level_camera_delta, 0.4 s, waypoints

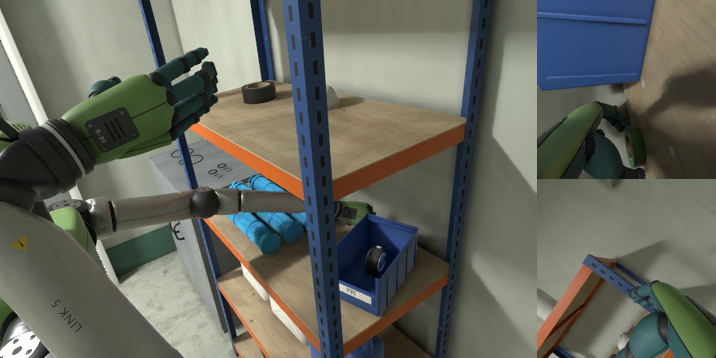R -143 57 437, 6 -14 99, 99 -12 -8, 96, tips 15 -12 123, 21 106 124, 4 106 125, -13 107 122, -28 104 102. L 235 696 977, 51 64 57, -78 7 62, 63, tips 15 -7 125, 24 -84 125, 7 -85 125, -10 -40 66, -21 -39 59. Camera 717, -6 44 89, 99 14 0

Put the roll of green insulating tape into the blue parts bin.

R500500500 L500500500500500500476t500497500i500505500m500509500r500500500l501500500
